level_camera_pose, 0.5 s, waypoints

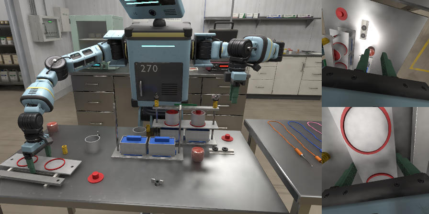R -537 567 796, 0 100 1, -18 1 -98, 94. L 303 281 841, -1 100 0, -8 0 -100, 29. Base. Camera 587, 0 35 94, 100 0 0
R366642449500600501482501402094 L576570460499600500492500400029 B500500500

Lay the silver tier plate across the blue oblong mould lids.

R373614449500600501482501402081 L576570460500600500492500400029 B500499500
